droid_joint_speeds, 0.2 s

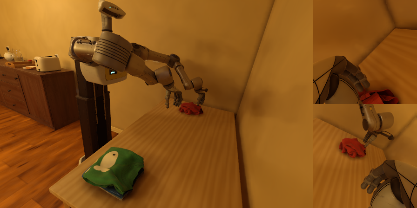R joints 87 47 -98 125 50 -38 50, 525 34 963, 0 0 -100, 41 91 0, 53, tips 13 16 134, 25 85 136, 6 85 135, -11 86 131. L joints 57 65 -81 98 47 -87 131, 647 465 852, 0 0 -100, -25 -97 0, 39, tips 14 -23 134, 25 -78 135, 6 -79 135, -11 -79 132. Torso joints 743. Base. Camera 777 -768 1313, -37 84 -39, 90 43 8

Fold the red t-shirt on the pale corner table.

[0.00, 0.00, 0.00, 0.00, 0.00, 0.00, 0.00, 0.49, 0.000, 0.000, 0.000, 0.000, 0.000, 0.000, 0.000, 0.000, 0.000, 0.000, 0.000, 0.000, -0.05, -0.06, 0.00, -0.09, 0.00, 0.06, 0.01, 0.63, 0.000, 0.000, 0.000, 0.000, 0.000, 0.000, 0.000, 0.000, 0.000, 0.000, 0.000, 0.000, 0.000, 0.000, 0.000, 0.00]
